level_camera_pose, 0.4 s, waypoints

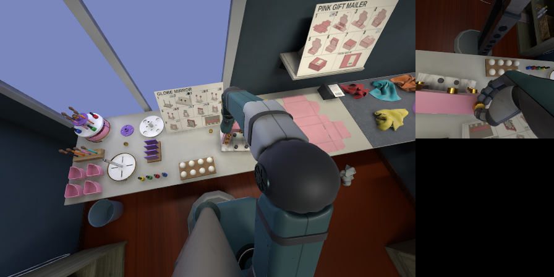R 119 631 347, 32 80 51, -43 60 -68, 15, tips 15 33 124, 23 62 125, 6 65 125. Base. Head 80 67. Camera 913, 0 92 39, 100 0 0
R530658337532580551457560432015t500500500i500500500m500500500 B500500500 E500500

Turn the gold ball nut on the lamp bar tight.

R529658338560580505420560492000t502503499i500498499m500498500
